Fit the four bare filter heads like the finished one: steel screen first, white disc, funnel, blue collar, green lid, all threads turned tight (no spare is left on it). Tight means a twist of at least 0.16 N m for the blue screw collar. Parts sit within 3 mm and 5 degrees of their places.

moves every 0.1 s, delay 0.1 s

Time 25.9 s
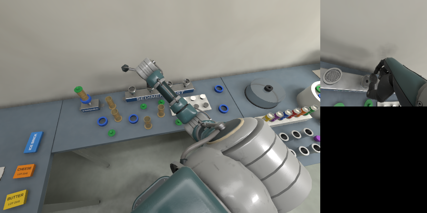C558 R486649384500600499516501599015t517525607i517567608m506544567r490541560l479540554e537624301 E462558

R500499498501500500500
Rm500500501r500500501
hold
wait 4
R500504499
R501509498
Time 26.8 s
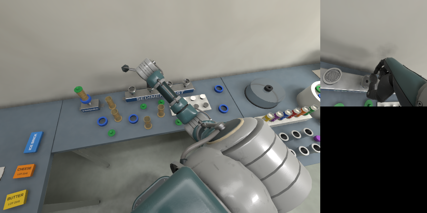C558 R485649384500600500516500599015t517525607i518567608m506544568r490541560l479540554e537624301 E462558

R501513498
R500513498
R500512499
R500509499
R500506499
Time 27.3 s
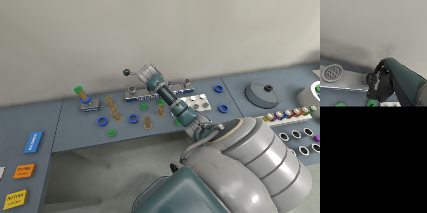C558 R486655383500600500516500599015t517525607i518567608m506544568r490541560l479540554e538625299 E462558

hold
R500501499
hold
hold
hold
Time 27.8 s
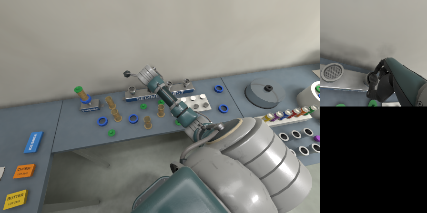C558 R486657383500600500516500599015t517525607i518567608m506544568r490541560l479540554e538626299 E462558

R500499498500501500500i500498499
Rt499500500i500499500
Rt500499500i500501500
Rt500498500i500502500
Rt500497500i500503500
R500498499t499493500i499509499m500500503r500500502l500500502
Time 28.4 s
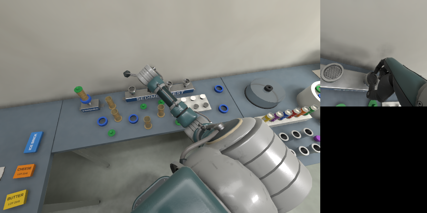C558 R486657383500600500517500599018t517523606i517569608m506544568r490541560l479540554e537626299 E462558

R500494499t499491502i499510500m500500504r500498503
R501488498t499494501m500500505r500498503e503497505
R510482495500501500500r500499503l500500502e510497503
R522480491500502500500i499501500e518498498
R536488485500503500500m500500501l500500502
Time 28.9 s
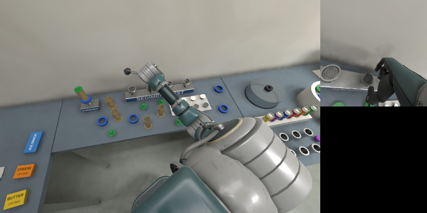C558 R490651382500600500519500598031t516515608i516578608m506543574r490540565l478540557e541625299 E462558

R545497482500503500500r500500501
R549504480500504500500
R549508480500504500500l501499501
R548512480500504499500
R548513481500504499500
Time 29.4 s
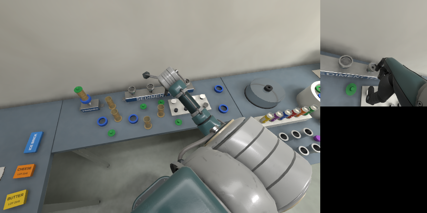C558 R514653372500600500525500597031t516515608i516579608m506543574r490540566l479539559e560626285 E462558

R548515481500504500500e534494469
R548516481500504500500
R547517481500503499500
R546518481500503499500
R542519482500503500500
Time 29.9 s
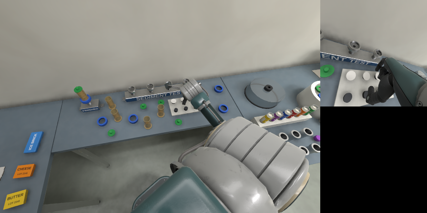C558 R539661363500600500531500595031t516515608i516579608m506543574r490540566l479539559e575622268 E462558

R537519484500503500500
R527517489
R517513493
R507508496
hold
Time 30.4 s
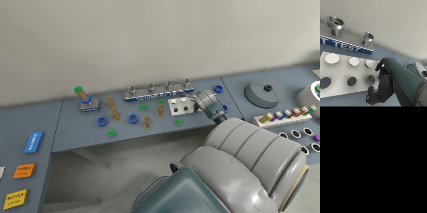C558 R552669358500600500533500594031t515515608i516579608m506543574r490540566l479539559e579620258 E462558

hold
hold
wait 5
R499505500t501505499i501495499e501499502
R498510500e500500502
R499509500
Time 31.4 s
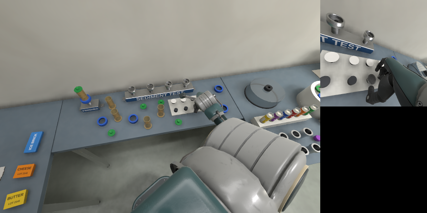C558 R552671358500600500533500594026t516518607i516575607m506543574r490540566l479539559e579620259 E462558

R499504499t501504499i501495500
R499501499
Rt500503500i500495500
Ri500495500
Ri500495500
